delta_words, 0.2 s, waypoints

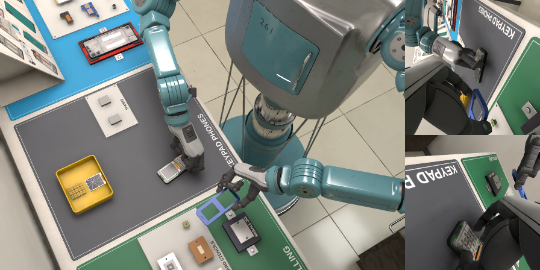R 10 1135 499, -22 96 -18, 62 0 -78, 23, tips 16 21 107, 17 73 107, 6 44 74. L 120 1058 372, -51 76 -40, 63 0 -78, 27, tips 15 -18 125, 15 -74 125, 6 -46 62. Base. Camera 1145, 5 89 46, 100 -5 0

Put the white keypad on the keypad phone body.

R right 0 close 7t501505500i501495500m500500500 L right 0 tipaway 0 close 16t501482497i502517496m500501501 B500500500
